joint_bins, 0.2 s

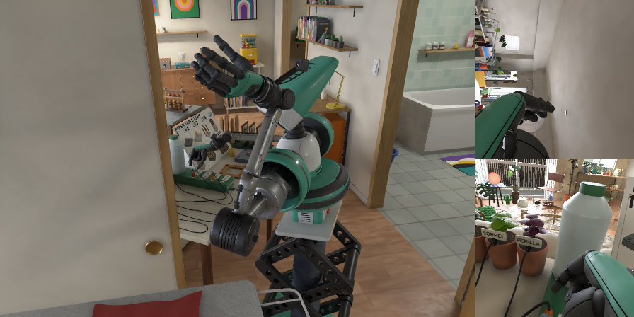R joints 47 56 -41 88 73 -37 29, 635 -261 115, 19 51 -84, 98 -8 17, 17, tips 15 25 124, 15 70 125, 6 43 74, -10 40 66, -21 39 59. L joints 45 89 59 132 26 -101 139, 107 465 801, 66 25 71, 24 -96 11, 96, tips 15 12 123, 21 -106 124, 4 -106 125, -13 -107 122, -28 -104 102. Torso joints 239. Base. Camera -237 1106 891, 38 -82 -42, -91 -41 -3

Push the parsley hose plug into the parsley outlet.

133 128 125 135 122 128 110 45 128 128 128 128 128 128 128 128 128 128 128 128 128 128 128 128 128 128 128 128 128 128 255 128 128 128 128 128 128 128 128 128 128 128 128 128 128 128 128 128 128 128
